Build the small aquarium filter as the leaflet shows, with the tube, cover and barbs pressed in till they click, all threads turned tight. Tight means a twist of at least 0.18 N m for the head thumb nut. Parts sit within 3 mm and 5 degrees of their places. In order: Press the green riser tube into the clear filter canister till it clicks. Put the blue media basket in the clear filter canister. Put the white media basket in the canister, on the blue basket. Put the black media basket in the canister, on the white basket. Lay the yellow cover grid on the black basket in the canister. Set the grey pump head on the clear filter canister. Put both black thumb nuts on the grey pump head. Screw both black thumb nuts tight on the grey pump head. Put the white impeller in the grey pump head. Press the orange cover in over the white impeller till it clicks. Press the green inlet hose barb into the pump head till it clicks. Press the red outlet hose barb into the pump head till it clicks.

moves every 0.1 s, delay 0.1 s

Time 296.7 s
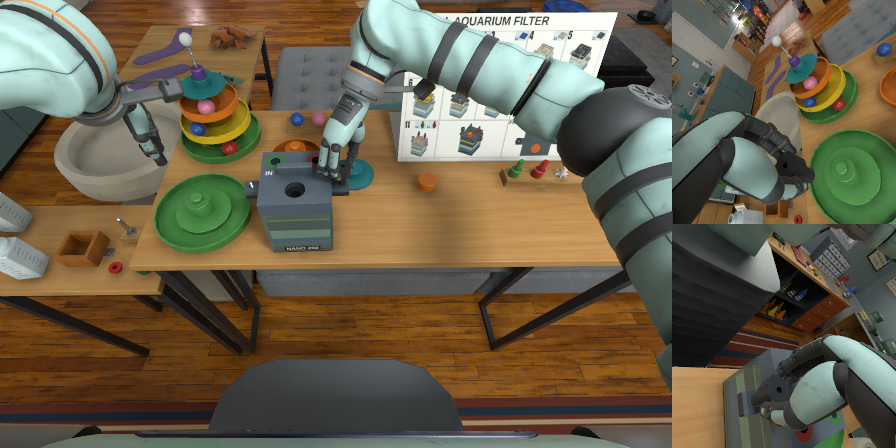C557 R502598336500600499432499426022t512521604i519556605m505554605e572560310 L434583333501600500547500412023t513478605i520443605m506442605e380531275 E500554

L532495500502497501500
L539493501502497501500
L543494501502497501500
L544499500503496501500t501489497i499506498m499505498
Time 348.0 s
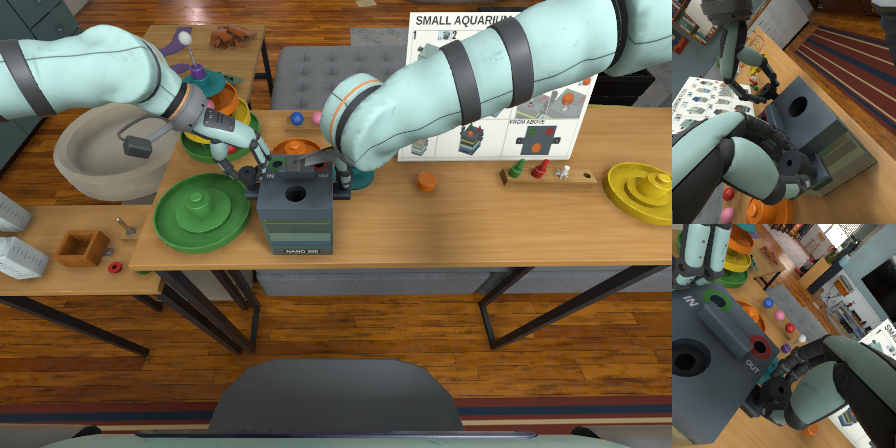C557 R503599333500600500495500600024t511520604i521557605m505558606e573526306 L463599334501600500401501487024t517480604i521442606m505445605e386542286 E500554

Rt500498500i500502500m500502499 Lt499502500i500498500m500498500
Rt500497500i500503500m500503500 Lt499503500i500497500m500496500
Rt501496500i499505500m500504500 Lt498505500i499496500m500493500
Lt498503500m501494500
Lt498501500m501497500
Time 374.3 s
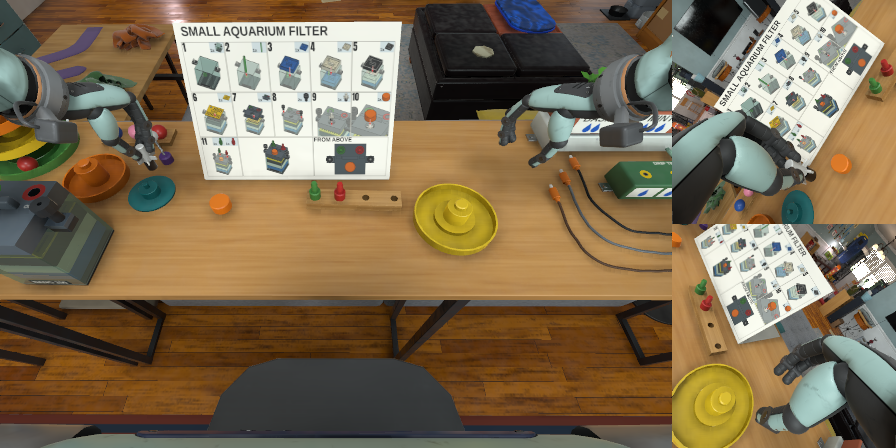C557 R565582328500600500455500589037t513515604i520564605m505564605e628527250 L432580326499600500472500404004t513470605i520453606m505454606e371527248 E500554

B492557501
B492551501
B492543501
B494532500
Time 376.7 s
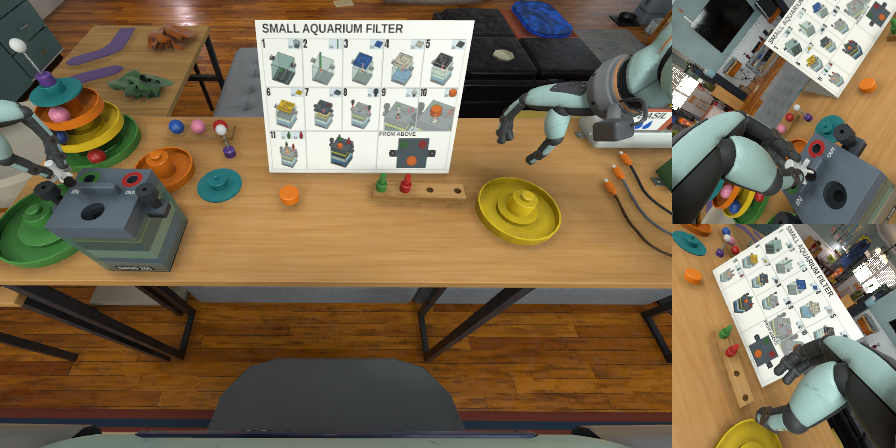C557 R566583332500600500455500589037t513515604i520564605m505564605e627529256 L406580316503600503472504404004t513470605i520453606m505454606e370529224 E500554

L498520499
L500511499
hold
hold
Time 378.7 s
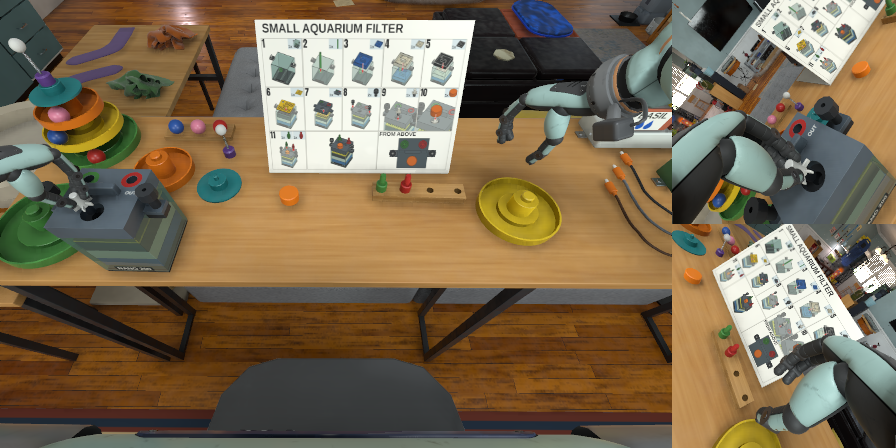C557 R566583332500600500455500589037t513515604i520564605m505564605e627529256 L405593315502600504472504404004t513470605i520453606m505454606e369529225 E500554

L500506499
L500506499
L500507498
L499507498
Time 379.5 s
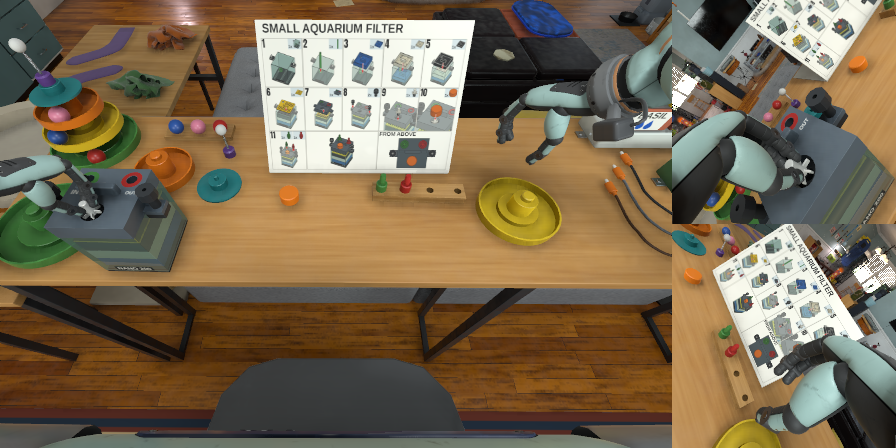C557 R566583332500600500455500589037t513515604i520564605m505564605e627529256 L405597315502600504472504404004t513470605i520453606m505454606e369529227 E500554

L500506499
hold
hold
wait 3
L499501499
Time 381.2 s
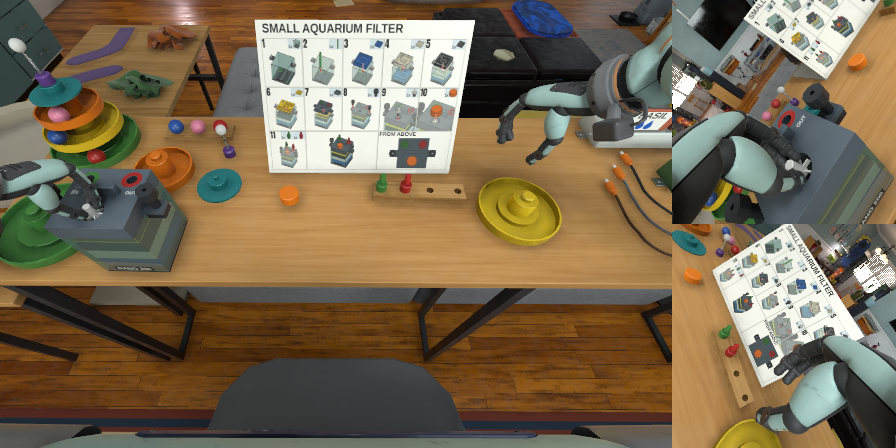C557 R566583332500600500455500589037t513515604i520564605m505564605e627529256 L405599315503600504472504404009t513472605i520450606m505452606e369529228 E500554

Lt500504500i500495500m500490500
Lt500504500m500489500
L500502500t500505500m500489501
Lm500489501
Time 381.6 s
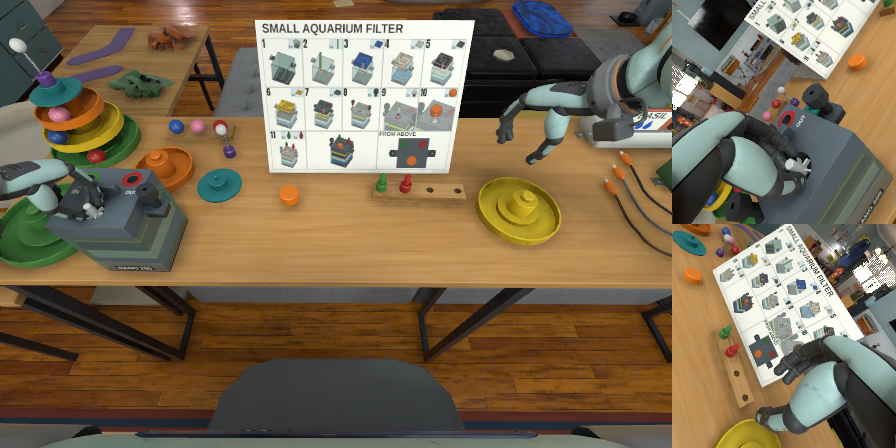C557 R566583332500600500455500589037t513515604i520564605m505564605e627529257 L405599315502600504472505404015t513474604i521445606m505449603e369529228 E500554

Lt500505500m500489502
L500496501t500504501m500489503
L502485502t500504501m500489503
L513479507t500500501m500492502
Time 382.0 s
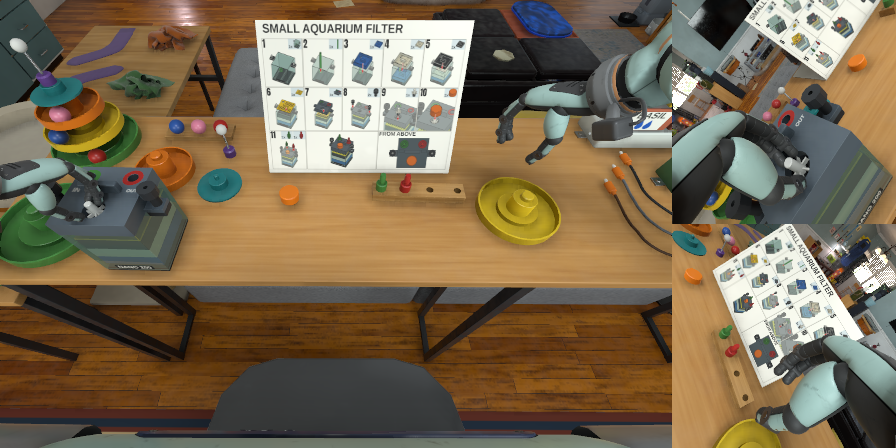C557 R566583332500600500455500589037t513515604i520564605m505564605e627529257 L405597316502600504472504404022t512478604i521445606m505443604e369529227 E500554

L529481515t500498500m500499501
L541488520499501500500m500506500
L547495523m500507499
L548500524500501501500m500505499e509502563
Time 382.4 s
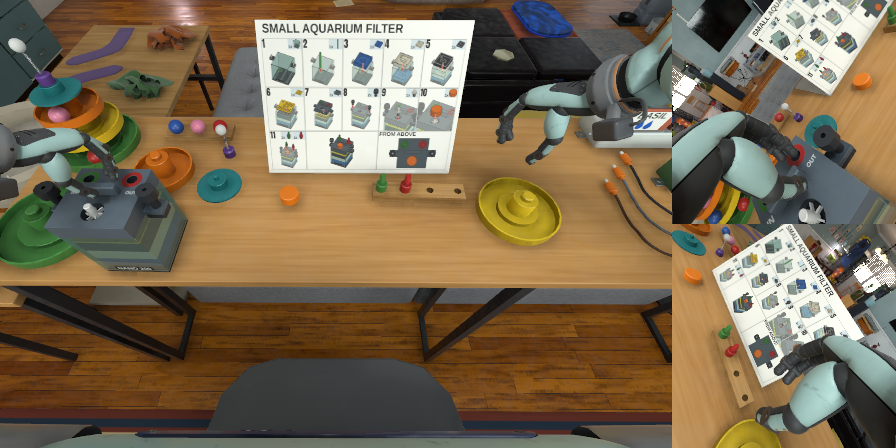C557 R566583332500600500455500589037t513515604i520564605m505564605e627529256 L419589323502600503472503404022t512477605i521445606m505441606e369530243 E500554

L548503524e515499563
L548506524500501500500m500501500
L547510523500501500500
L546514523
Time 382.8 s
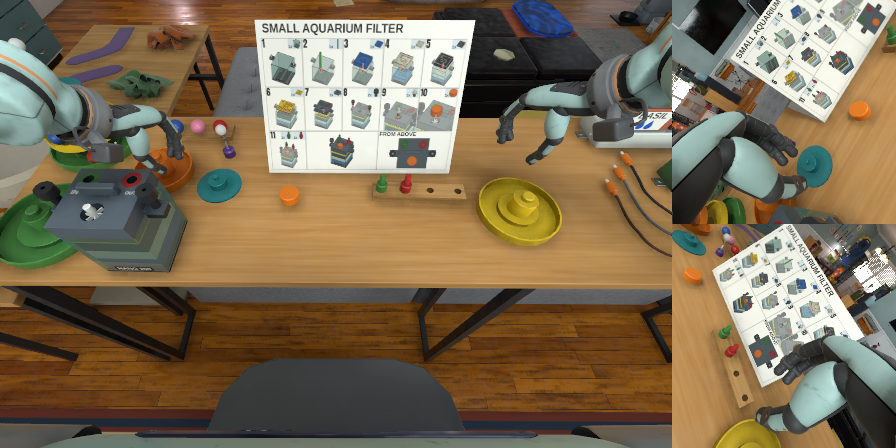C557 R566583331500600500455500589037t513515604i520564605m505564605e627528256 L440591334501600502470502405020t512477604i521445606m505444605e377530268 E500554

L546518523500501500500
L544523522
L541528521
L536533518500501500500
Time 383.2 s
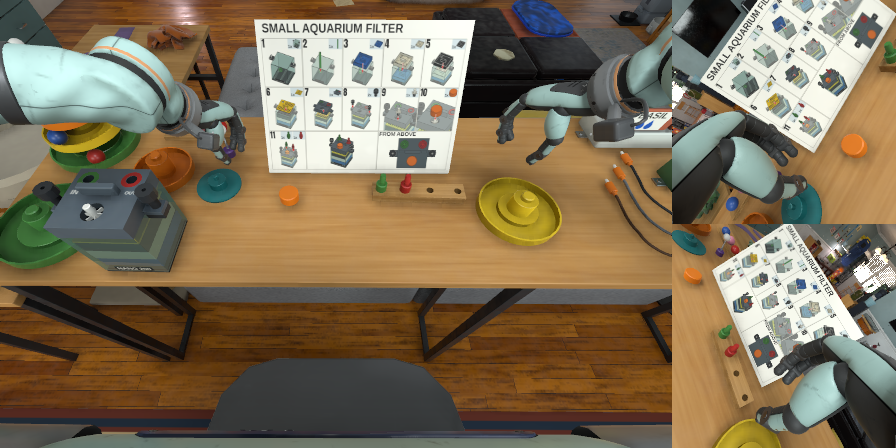C557 R566583331500600500455500589037t513515604i520564605m505564605e627528255 L460599345500600501469501405020t512477604i521445606m505444605e391536289 E500554

L530539515
L522542511
L512540506e520526515
L504534501500500500500
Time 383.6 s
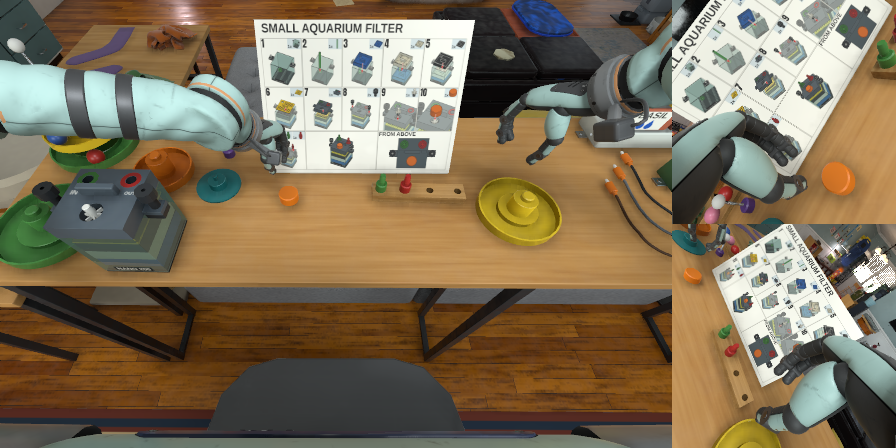C557 R566583331500600500455500589037t513515604i520564605m505564605e627528255 L473615351500600501468500405020t512477604i521445606m505444605e402547299 E500554

L501526499
L499516498
L498507498
hold
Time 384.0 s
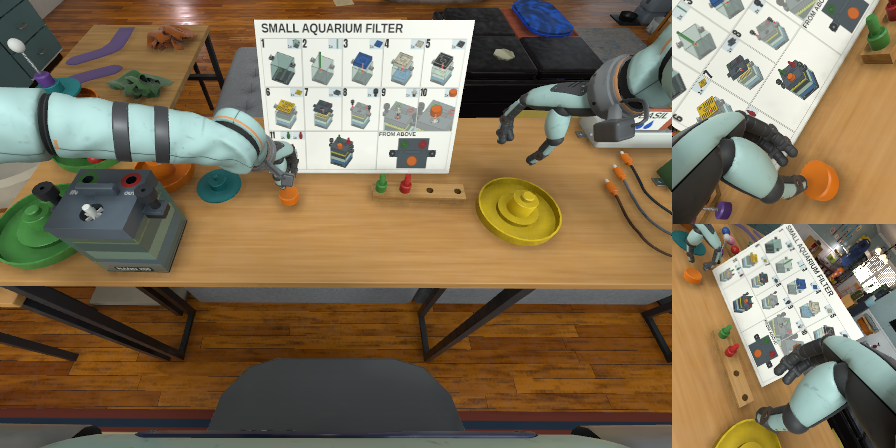C557 R566583331500600500455500589037t513515604i520564605m505564605e627528255 L474625352500600500468500405020t512477604i521445606m505444605e403552300 E500554

hold
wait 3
L498501498
hold
hold
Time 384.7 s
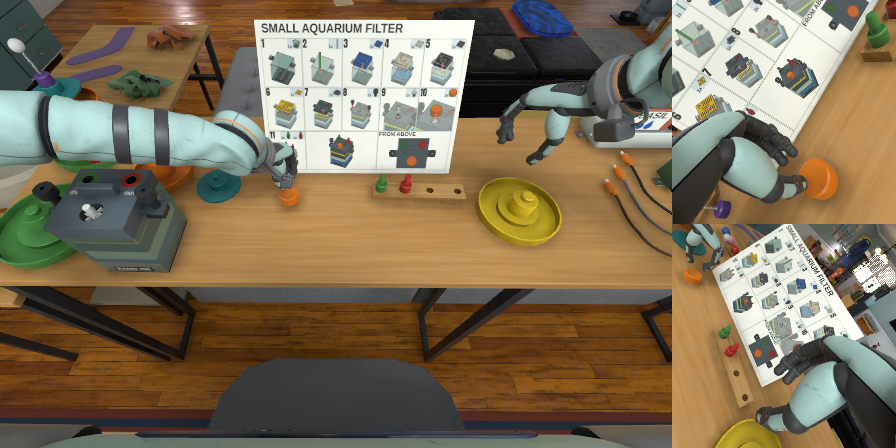C557 R566583331500600500455500589037t513515604i520564605m505564605e627528255 L474625352500600501468500405020t512477604i521445606m505444605e403553299 E500554

hold
L499508498t500505500i499495499m500495500
L499516498t500511500i499489499m500489500
L499520498t500515500i500484500m500485500
L500520499t500514500i500486500m500487500
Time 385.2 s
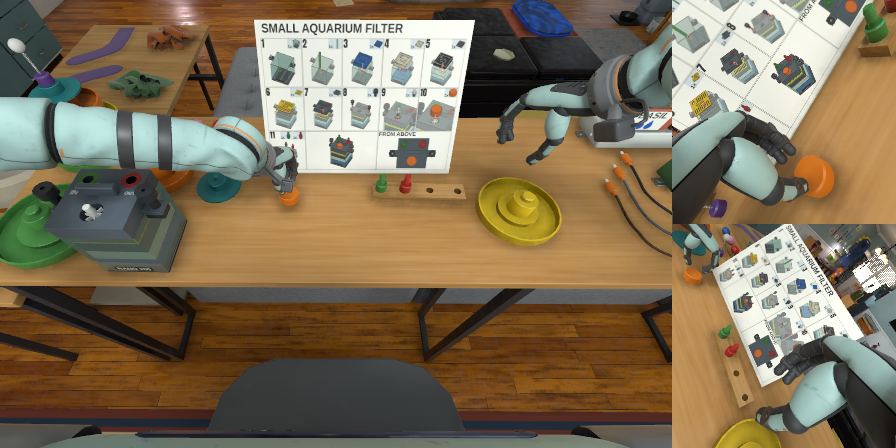C557 R566583331500600500455500589037t513515604i520564605m505564605e627528255 L474629352500600500468500405034t512484605i520437605m505437605e404557300 E500554

L499517498i500492500
L499512498
hold
L499502498
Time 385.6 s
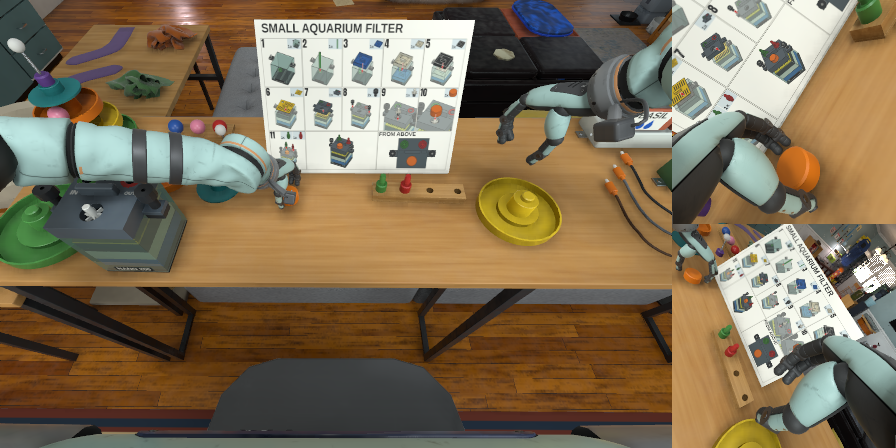C557 R566583331500600500455500589037t513515604i520564605m505564605e627528255 L474635352500600500468500405056t512495605i520427605m505427605e404560300 E500554

L499501498
hold
Lt500497500i500503500m500503500
Lt500495500i500505500m500505500
Lm500505500
Lt500496500i500505500m500505500
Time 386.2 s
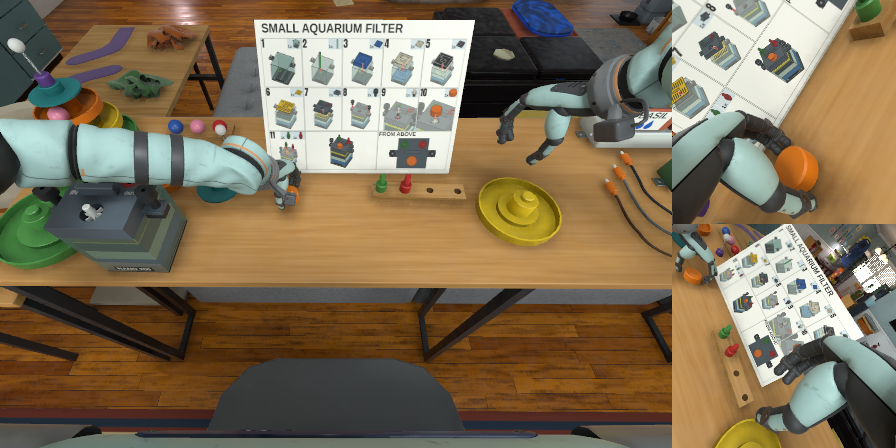C557 R566583331500600500455500589037t513515604i520564605m505564605e627528255 L474636352500600501468500405050t512492605i520430605m505430605e404560300 E500554

Lt500496500i500505500m500505500
Lt500496500i500505500m500505500
Lt500496500i500505500m500505500
Lt500496500i500505500m500505500
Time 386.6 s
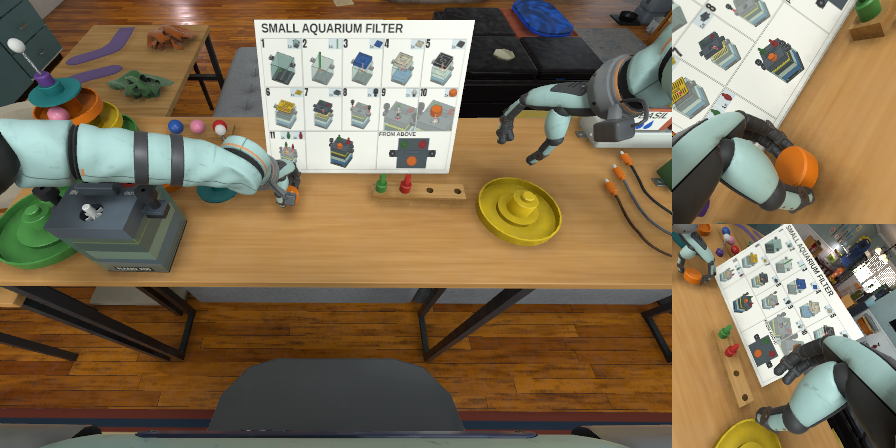C557 R566583331500600500455500589037t513515604i520564605m505564605e627528255 L474636352500600501468500405039t513488605i520436605m505436605e404560300 E500554

Lt500501500i500503500m500503500
Lt501489498i500505499m500505498
Lt502476495i499509498m500509497
Lt503467490i498514496m500513495
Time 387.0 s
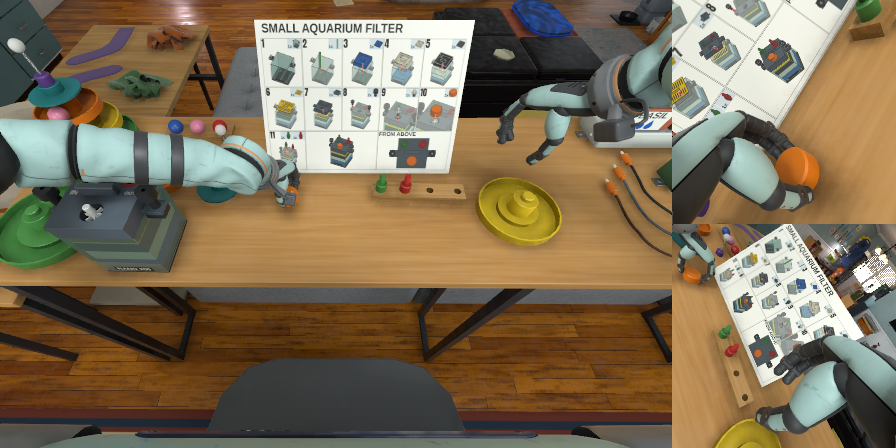C557 R566583331500600500455500589037t513515604i520564605m505564605e627528255 L474636352500600501468500405035t513486604i520439605m505439605e404560300 E500554

hold
Lt502468490i498516496m499516495
L499497498t502469490
L499487498
L499475498500501500500
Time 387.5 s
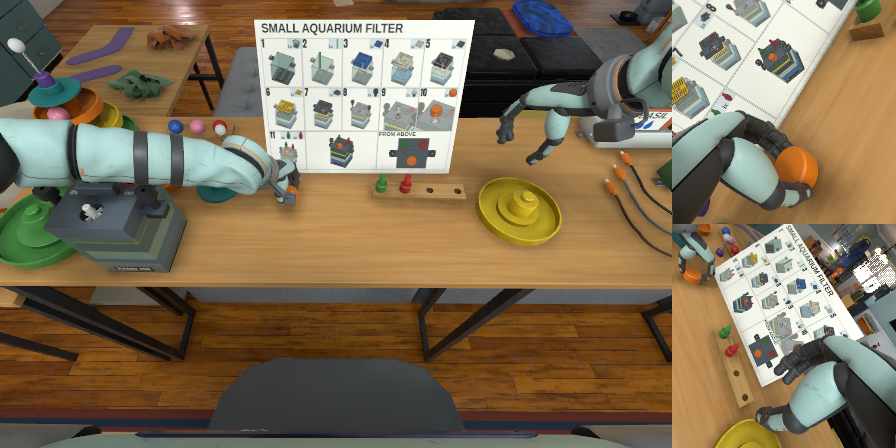C557 R566583331500600500455500589037t513515604i520564605m505564605e627528255 L473634352500600500468500405034t513485604i520439605m504439605e404559299 E500554

L496463497500503500500e494470498
L492455495499505500500
L485453491499508500500
L478454487500510500500
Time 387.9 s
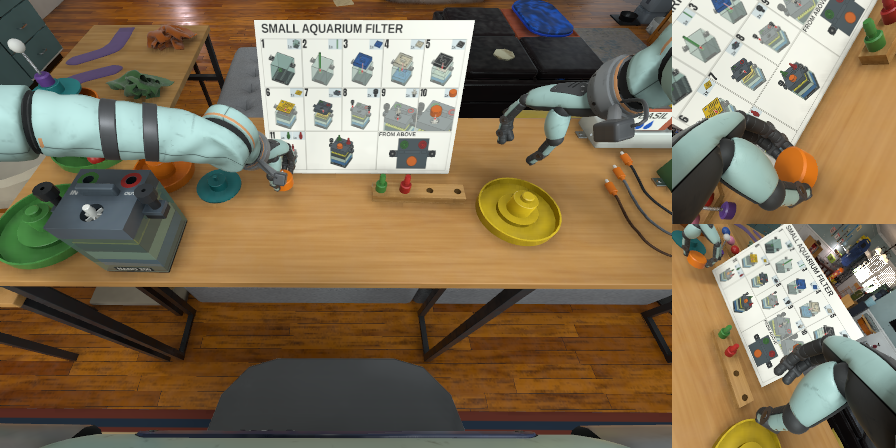C557 R566583331500600500455500589037t513515604i520564605m505564605e627529255 L471617351500600500463500407034t513485604i520439605m504439605e398545296 E500554

L472457484500510500500
L467462481499511499500
L462467478499512500500
L459472477500513500500
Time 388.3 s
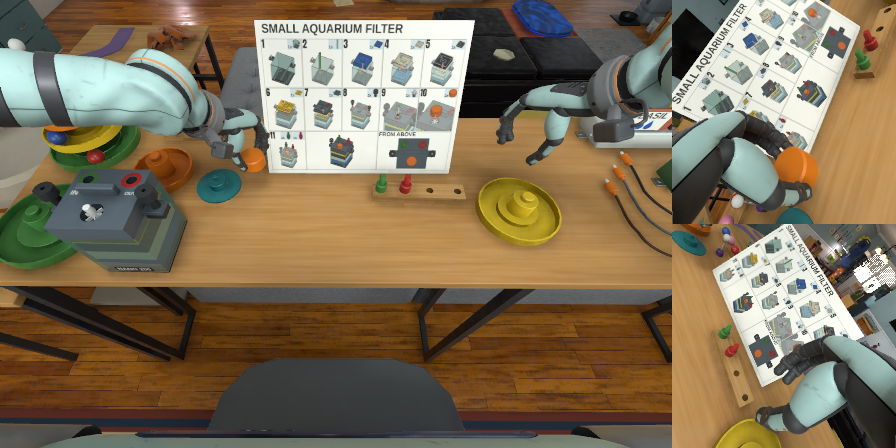C557 R566583331500600500455500589037t513515604i520564605m505564605e627529255 L458599344500600500448500415034t513485604i520439605m504439605e384533281 E500554

L457476476500513500500
L455480475499513500500
L454483475499514500500
L453486475500514500500
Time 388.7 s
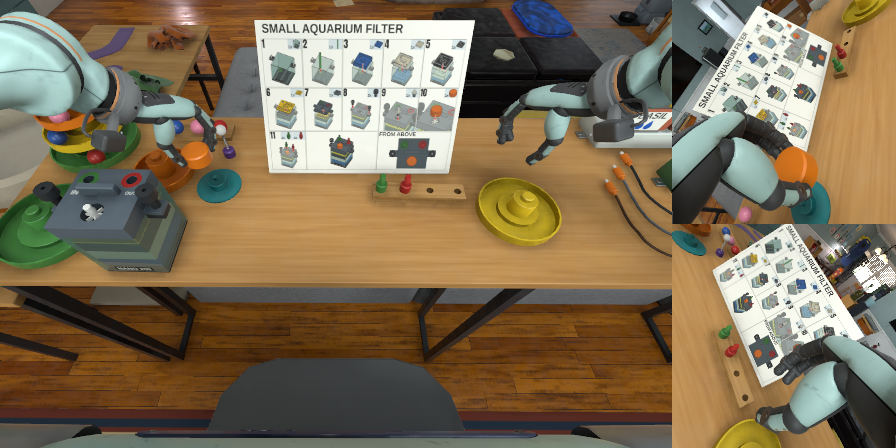C557 R566583331500600500455500589037t513515604i520564605m505564605e627529256 L440588333500600500432501427034t513485604i520439605m504439605e373530260 E500554

L453490474500514500500
L452493473499514500500
L452497474499515500500
L455502476499516500500
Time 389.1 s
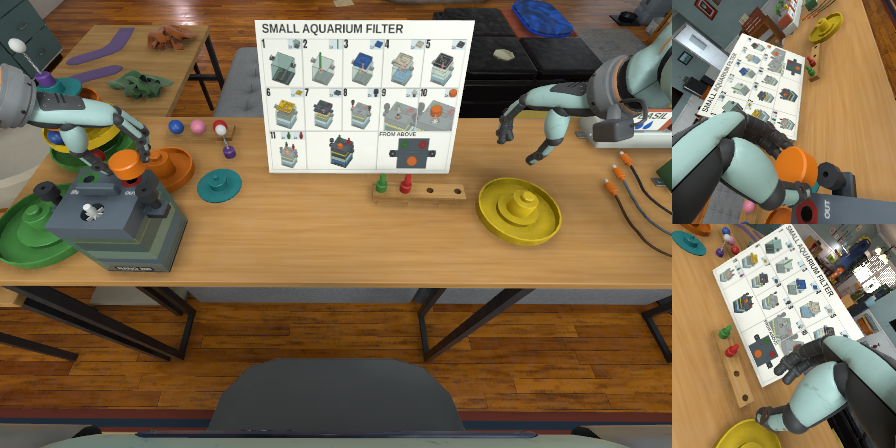C557 R566583331500600500455500589037t513515604i520564605m505564605e627529256 L419584323501600501418501443034t513485604i520439605m504439605e369529242 E500554

L464508480499515501500
L475513486500512501500
L487517493500507500500
L495517497
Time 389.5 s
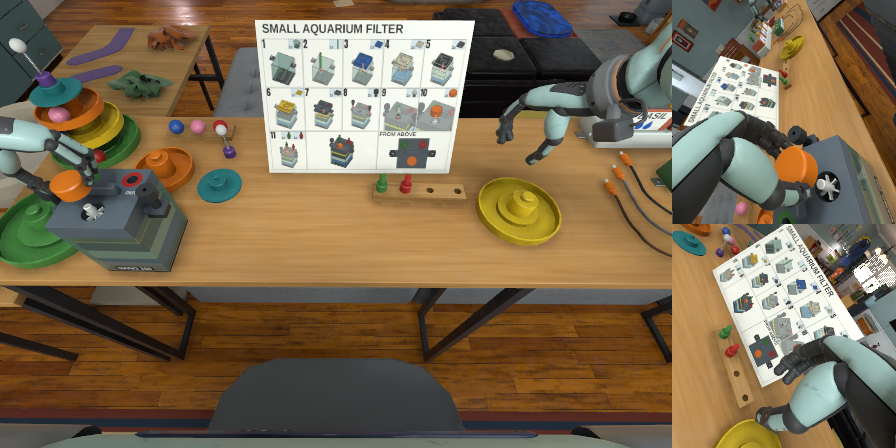C557 R566583332500600500455500589037t513515604i520564605m505564605e627529256 L406587316501600501408501460034t513485604i520439605m504439605e369530238 E500554

L499511498499500501500
hold
Lt501469490m501516494
hold
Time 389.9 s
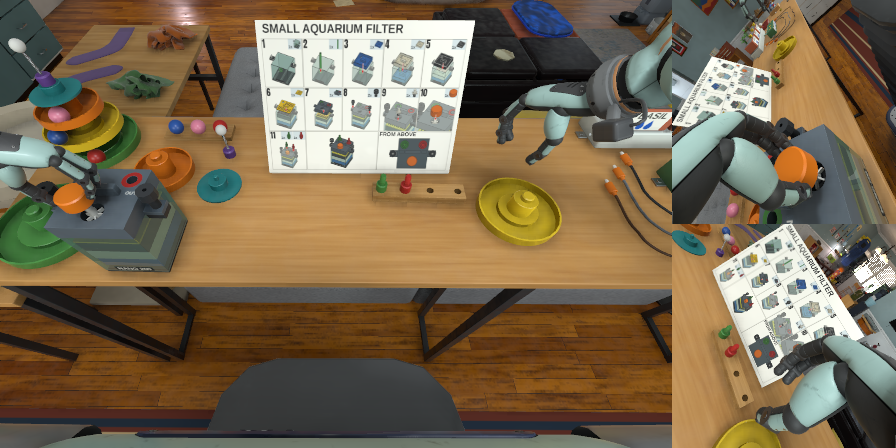C557 R566583331500600500455500589037t513515604i520564605m505564605e627529256 L405591315500600500408500461034t513485604i520439605m504439605e368530238 E500554

hold
hold
hold
L501501500
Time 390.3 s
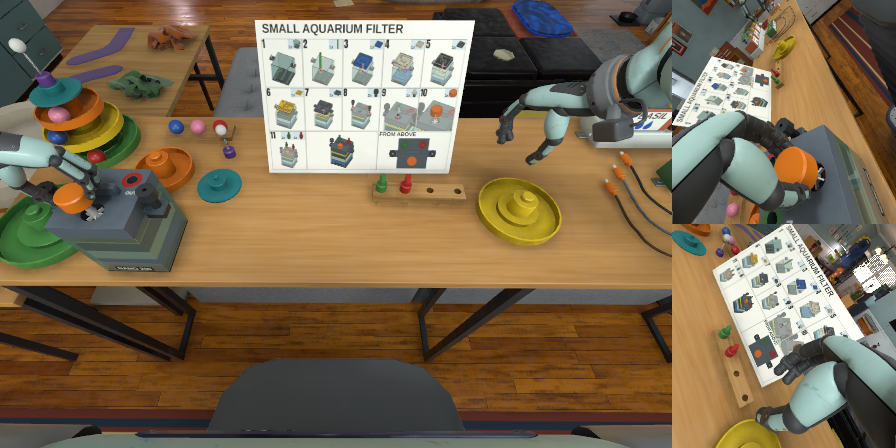C557 R566583331500600500455500589037t513515604i520564605m505564605e627529256 L405591315500600500408500461034t511485604i520439605m506438605e368530238 E500554

hold
hold
hold
L500501498501500500500
L501502497t504469490
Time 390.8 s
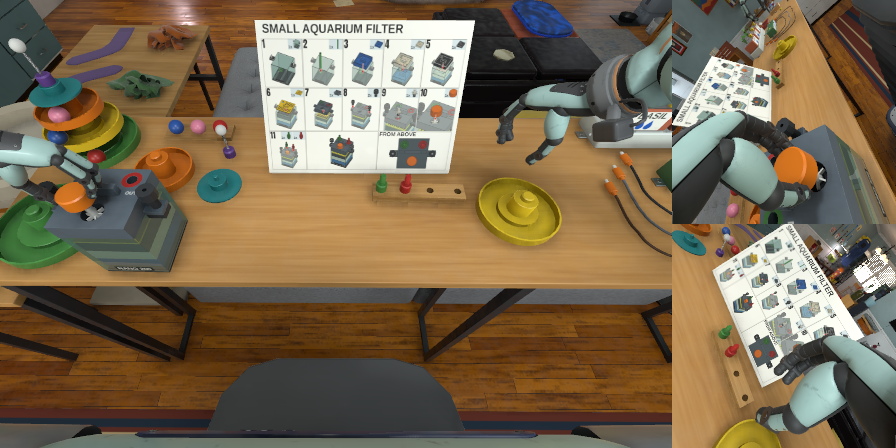C557 R566583331500600500455500589037t513515604i520564605m505564605e627529256 L406591316500600500408500461034t511485604i520439605m506438605e368530238 E500554

L501503497
L500505498
L499506499
L500506499
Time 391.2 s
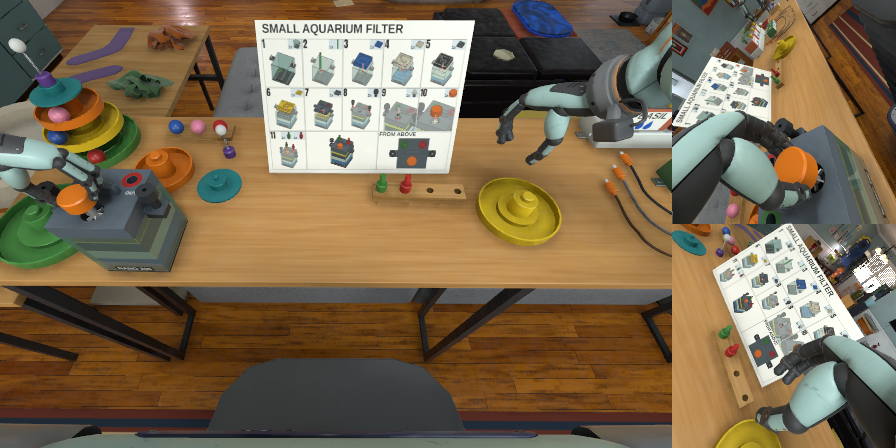C557 R566583331500600500455500589037t513515604i520564605m505564605e627529256 L406592315500600500408500461034t512485604i520439605m506438605e368530238 E500554

L500506499
L500506498
L500506498
L500506498
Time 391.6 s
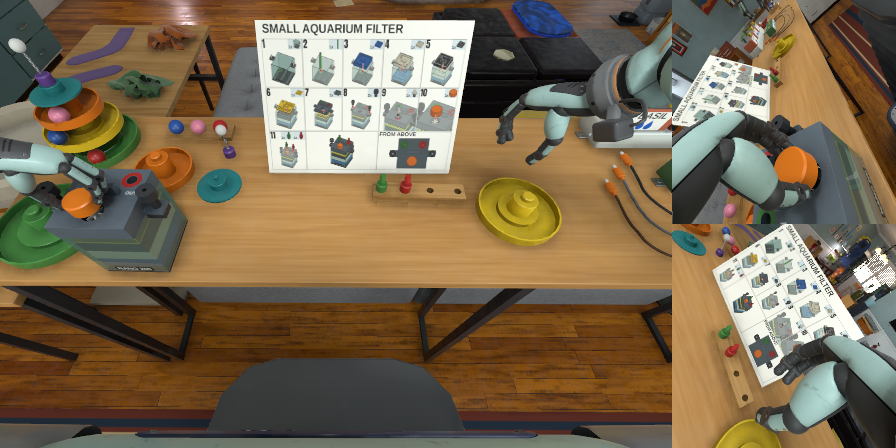C557 R566583331500600500455500589037t513515604i520564605m505564605e627529256 L406595315500600500408500461034t512485604i520439605m506438605e368531239 E500554

L499505499t505469490
L500505499
L500506499
L500506498
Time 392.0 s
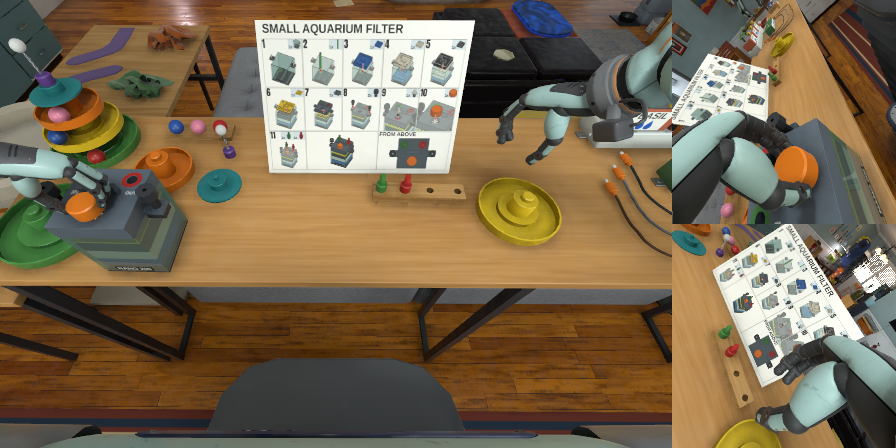C557 R566583331500600500455500589037t513515604i520564605m505564605e627529256 L406597315500600500408500461034t513485604i520439605m506439605e368531240 E500554

L500504498
hold
hold
L500506498t504462485i498519494m498519492
L500508498t504461484i498520494m498520492
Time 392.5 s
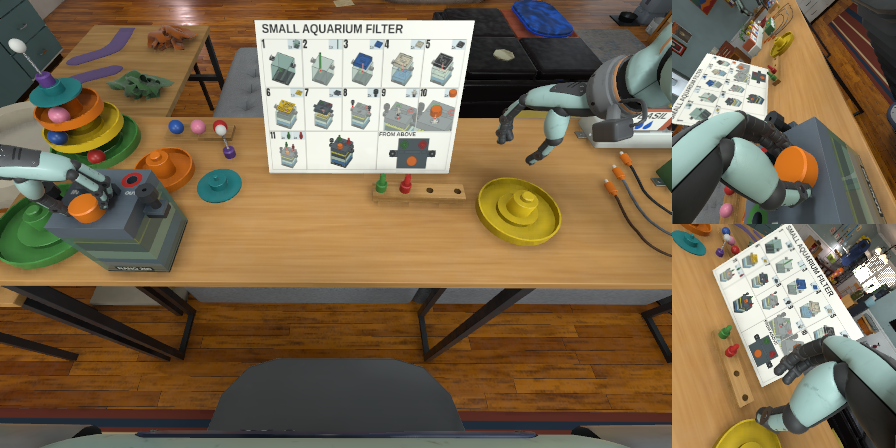C557 R566583331500600500455500589037t513515604i520564605m505564605e627529256 L406597316500600501408500461034t513485604i520439605m506439605e368531240 E500554

L499509498
L499510499
L499511498500501500500t504461484
L499513498
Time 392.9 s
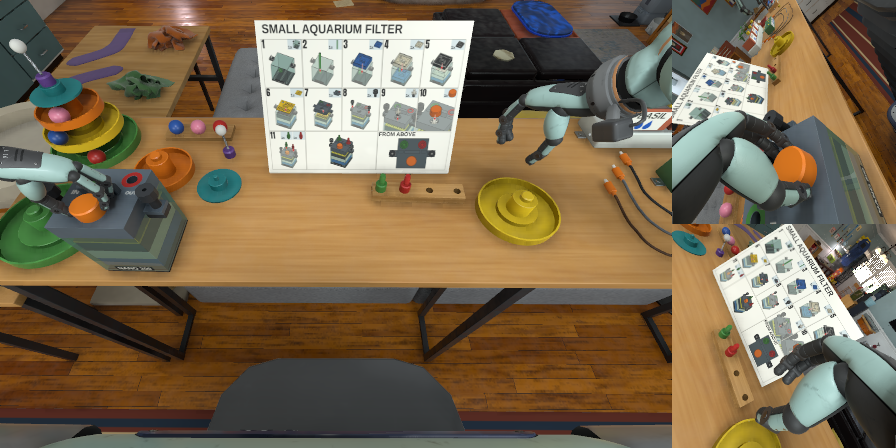C557 R566583332500600500455500589037t513515604i520564605m505564605e626529256 L406598316500600501408500461033t513485604i520439605m503440604e368531241 E500554

L499514498
L499515498
hold
hold
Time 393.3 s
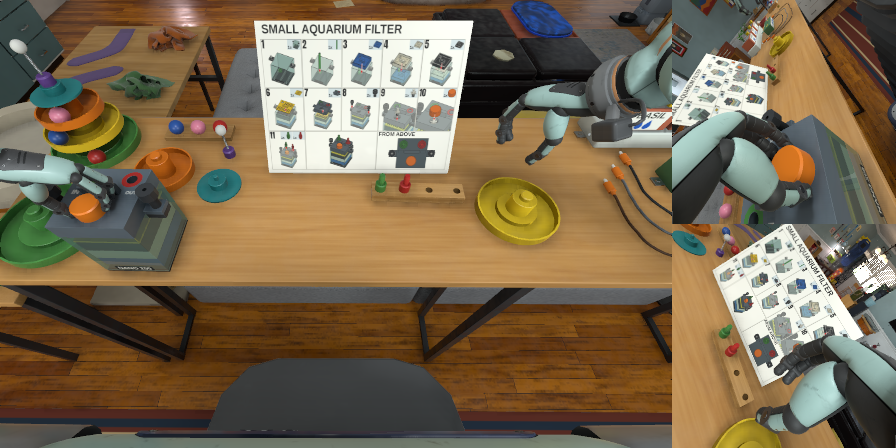C557 R566584332500600500455500589037t513515604i520564605m505564605e626529257 L406599316500600502408500461033t513485604i521440605m503440604e367532241 E500554

L499508498t501478495i499510498m501509498
L499503498t500499500i500500501m500501500
L499503498t500501500i500499500m500499500
L499501498500500500500t500501500i500499500m500499500
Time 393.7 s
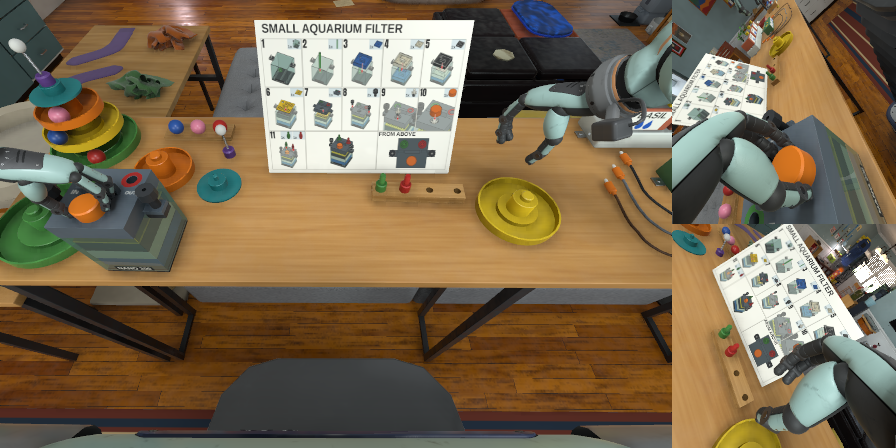C557 R566583332500600500455500589037t513515604i520564605m505564605e627529256 L406599316500600501408500462036t513488604i521439605m502439604e368531240 E500554

L499490498t500501500i500498500m500498500
L502479499500499500500t500502500i500498500m500498500
L514475503500493500500t500506500i499493500m501492501
L528478507500487500500t500504500m502493501
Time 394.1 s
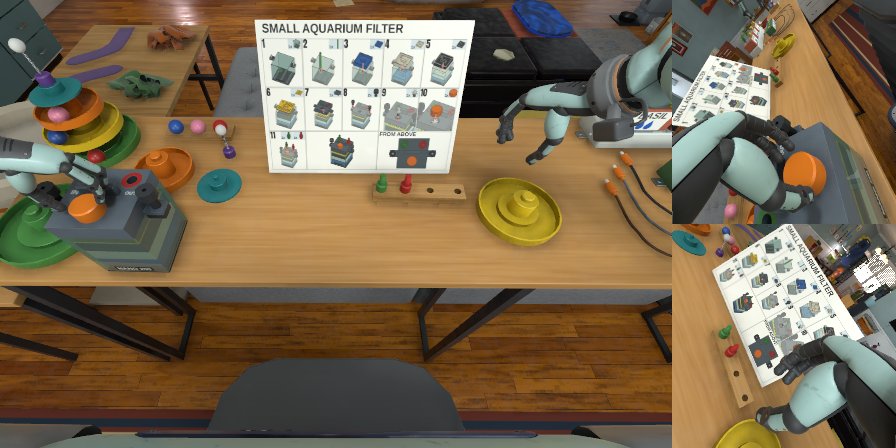C557 R566583331500600500455500589037t513515604i520564605m505564605e627529256 L409591316500600501410500457043t513490604i521435605m503435604e368530239 E500554

L540485512500486499500t499501500i499496500m502496501
L548491515500486499500e504500531
L550495515500487500500m501500500
L550497516501488500500t500499500
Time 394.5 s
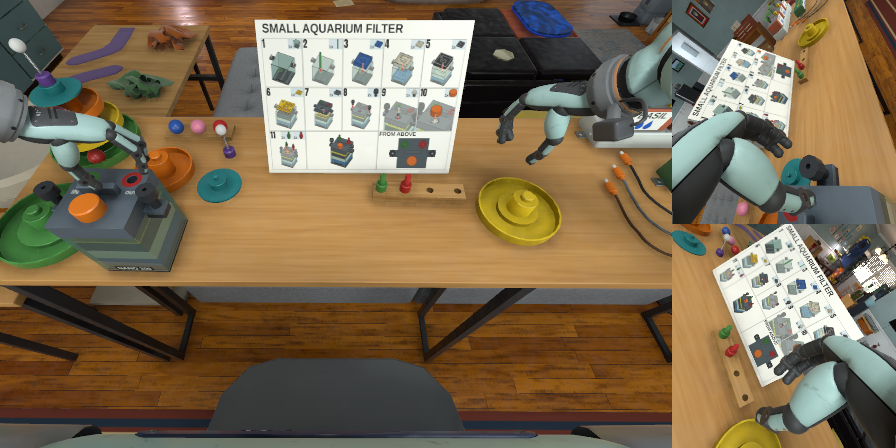C557 R566583331500600500455500589037t513515604i520564605m505564605e627528256 L428586323499600500421500439048t513491604i520431605m505431605e370529248 E500554

L551499516501488499500
L551500515500488499500
L551501515500488499500
L551503515501488500500
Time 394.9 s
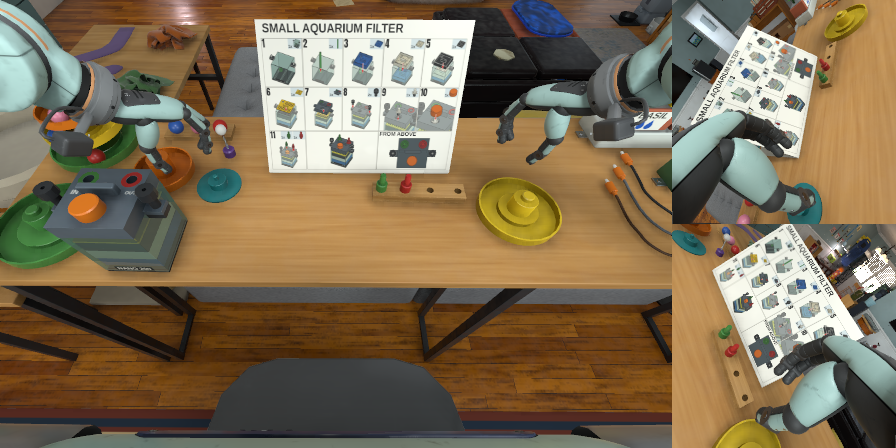C557 R566583331500600500455500589037t513515604i520564605m505564605e627528256 L451585330500600500433500426047t513491604i520431605m505431605e377529268 E500554

L550504515501489500500e536494550
L550505515501489499500
L550506515500488500500
L550507515500488500500
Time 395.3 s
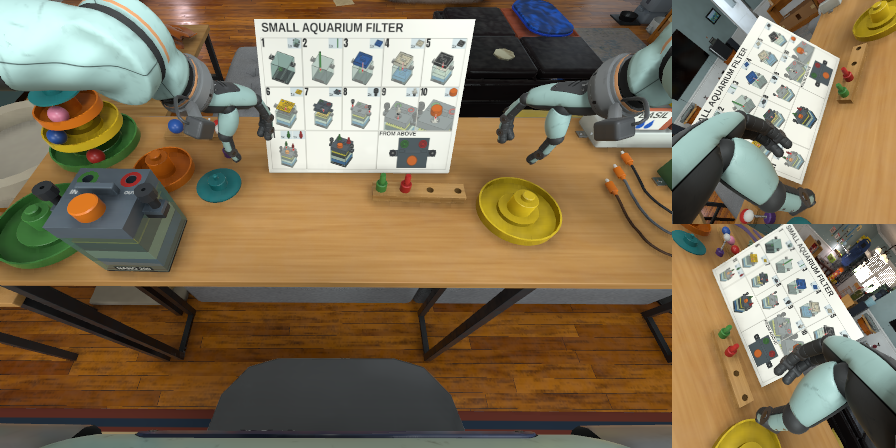C557 R566583331500600500455500589037t513515604i520564605m505564605e627528255 L473586338500600500447500415047t513491604i520431605m505431605e394526287 E500554

L550510515501489500500
L550511515501489500500
L549512515501488500500
L548514515501488499500
